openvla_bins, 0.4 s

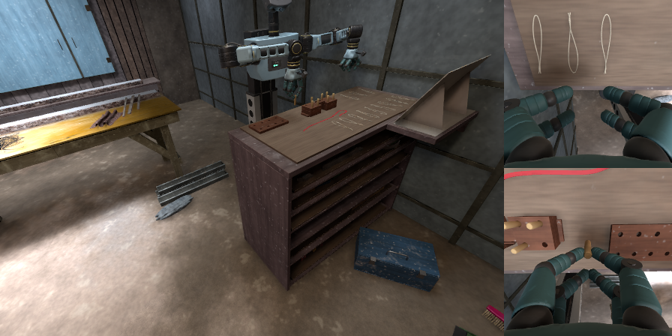R 212 -378 1192, 8 82 56, -83 37 -42, 6, tips 18 -11 130, 19 11 131, -19 6 130, -19 -4 130. L 606 -599 1436, 8 82 57, -83 37 -41, 34, tips 19 25 109, 19 -25 110, -19 -25 110, -19 25 110. Base. Camera 1403, -8 -82 -57

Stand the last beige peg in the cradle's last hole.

171 115 160 128 128 128 0 128 128 128 128 128 128 128 128 128 128 128 128 128 128 128 128 128 128 78 128 128 128 128 128 128 128 128 128 128 128 128 128 128 128
